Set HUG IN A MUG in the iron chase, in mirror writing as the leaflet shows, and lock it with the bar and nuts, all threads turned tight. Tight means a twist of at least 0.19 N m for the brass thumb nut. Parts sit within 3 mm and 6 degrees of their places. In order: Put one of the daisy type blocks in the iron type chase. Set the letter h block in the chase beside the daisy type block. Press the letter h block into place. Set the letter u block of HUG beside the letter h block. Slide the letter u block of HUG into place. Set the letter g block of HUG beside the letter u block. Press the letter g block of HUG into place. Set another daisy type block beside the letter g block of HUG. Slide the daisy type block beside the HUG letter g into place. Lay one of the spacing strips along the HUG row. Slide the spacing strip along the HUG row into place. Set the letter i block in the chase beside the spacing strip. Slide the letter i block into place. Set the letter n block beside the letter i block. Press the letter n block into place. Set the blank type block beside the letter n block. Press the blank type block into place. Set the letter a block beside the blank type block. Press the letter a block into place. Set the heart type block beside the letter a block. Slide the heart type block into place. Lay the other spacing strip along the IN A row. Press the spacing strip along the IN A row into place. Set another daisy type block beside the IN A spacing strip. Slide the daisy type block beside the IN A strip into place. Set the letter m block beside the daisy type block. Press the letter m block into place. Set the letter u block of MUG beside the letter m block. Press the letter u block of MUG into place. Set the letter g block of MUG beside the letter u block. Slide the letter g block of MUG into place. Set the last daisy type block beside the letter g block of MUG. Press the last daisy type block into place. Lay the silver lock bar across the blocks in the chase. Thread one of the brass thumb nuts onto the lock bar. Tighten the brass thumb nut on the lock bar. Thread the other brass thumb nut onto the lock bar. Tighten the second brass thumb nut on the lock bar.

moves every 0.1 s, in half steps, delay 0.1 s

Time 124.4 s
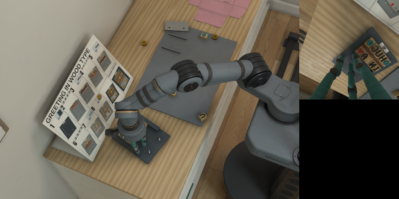C562 R466900410505600496421507561032e513804431

hold
R502478501
R501456503
R502442510
R507440522500498500520
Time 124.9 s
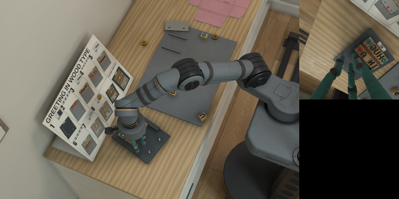C562 R466895410505600496421507561032e514801431

R514456547502496501500
R519476573502494501500
R524490595502492501500
R529498611502490501500e534482569
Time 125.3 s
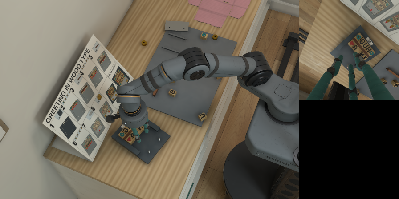C562 R469886420504600496420505559046e519794438

R531500616502490501500e537488573
R531500616501490503500e536484570
R531504616501490503500e535482567
R531508616502490501500e530490565
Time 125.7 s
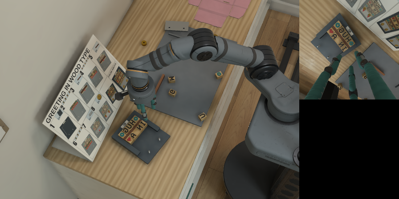C562 R475886445502600498415503553052e528790453

R531516616502490501500e524498564
R530522614504492502500e526502560
R526526603504492502500
R523524588502492501500
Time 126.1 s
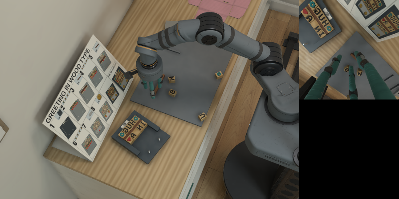C562 R482889471501600499411501546052e534789468

R516518562502496501500
R510510539502498501500
R505504516
hold
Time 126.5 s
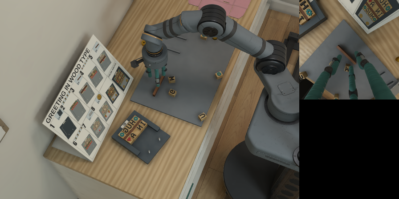C562 R486893485500600500410500543052e537790476

hold
hold
R503508495500500500484
R506518488500498500500
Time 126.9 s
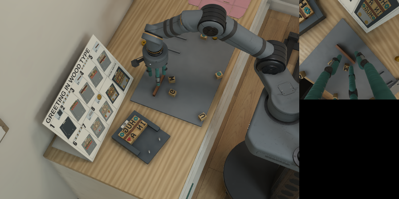C562 R487893486500600500410500543052e537790476

R508530484
R506534483
R504534488500498500500
R501526494500498500492
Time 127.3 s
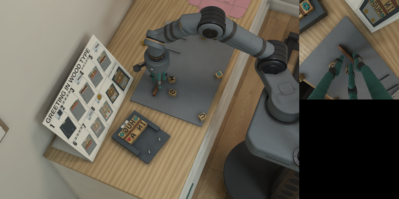C562 R488899483500600500409500542036e536792475

R501518498
R500512500
hold
hold
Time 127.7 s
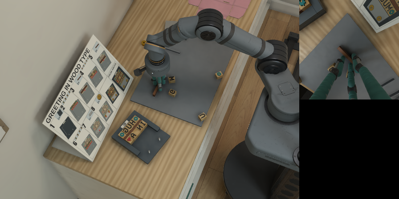C562 R488903482501600500409500541028e534794474

R502500501499500502484
R502500501
hold
hold
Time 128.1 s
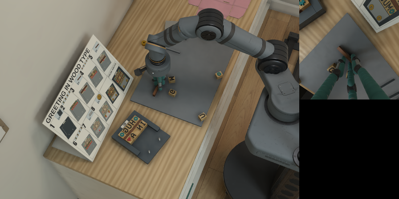C562 R488904482500600500409500541018e535794475

hold
hold
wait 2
R500478500
R498452499
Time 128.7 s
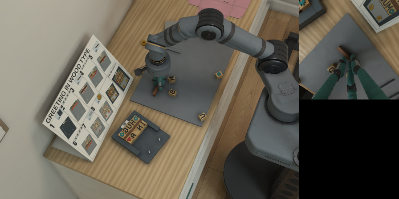C562 R488904482500600500409500541017e535794475

R498434495
R497428487501500498500
R491442464501498498500
R484464438501496498500
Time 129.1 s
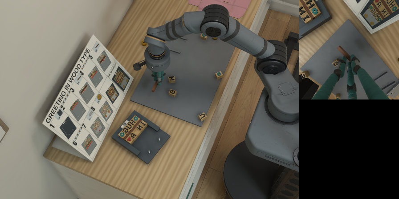C562 R488890481499600500409499541017e539787473

R477484408501494498500
R474498388500492500500e478510442
R472504378500492500500
R473510376500492500500
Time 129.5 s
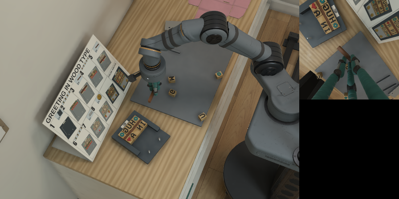C562 R483886462500600500407500537017e536786462

R469518375500492500500
R470526377497492501500
R475528391497492501500
R478526406499494502500
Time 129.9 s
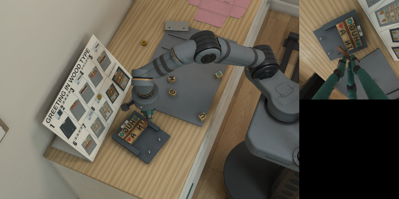C562 R477889435501600501405500531017e528790447

R484520434499496502500
R490512461
R494504486
hold
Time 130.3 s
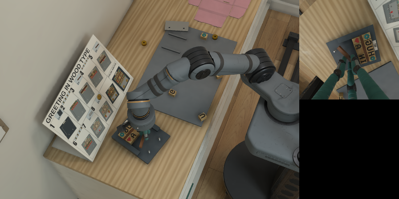C562 R473894419500600501404500528017e523795436

R500500500
hold
R502502501
R501510503
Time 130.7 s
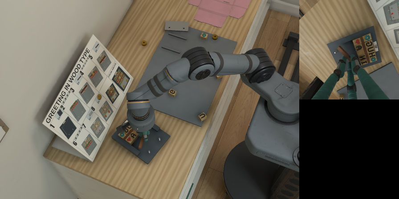C562 R473894418500600500404500528017e523795436

R501522503
R501530503
R499532502
R500524500500506500500
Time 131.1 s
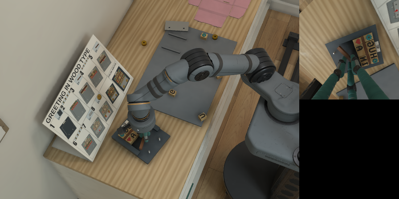C562 R473898419500600500404500528017e522797436

R498514499499516502500
R497508501499526502500
R497504501500532500500
R497502501500534500500
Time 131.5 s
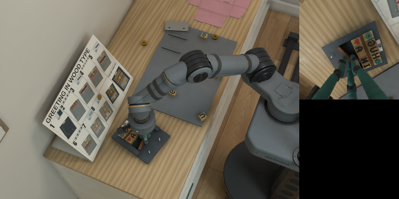C562 R473902419500600500408500539017e521799436

R497502501500532500500
R497502501500520500500
hold
hold
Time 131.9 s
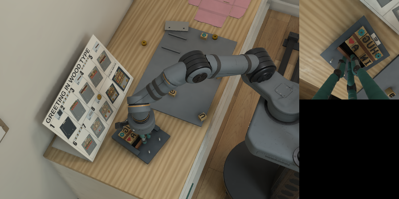C562 R472903419500600500418500558017e520799436

hold
R501500498500500500510
R500500500500500500506
R500500500
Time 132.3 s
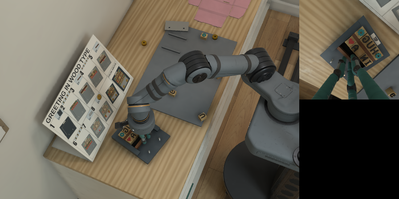C562 R472903419500600500419500558020e520799436

hold
R500492500500502500500
R500478500500508500500
R506472496500508500500
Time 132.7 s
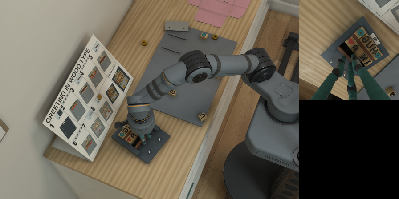C562 R472901419500600500420500559023e520799436

R513480491
R519490485e515498497
R526498480501500498500e514496489
R525508481e512500490
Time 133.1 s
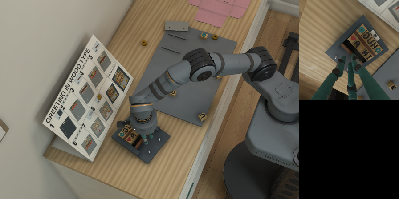C562 R475897417500600500421500562023e524796436

R517522484e506508492
R507526495
R500526500
R491516504
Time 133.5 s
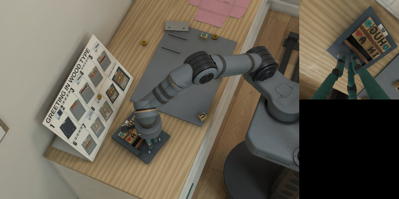C562 R478902414500600500421500562023e525797434

R486506511
R480500517
R480500517
R482500513
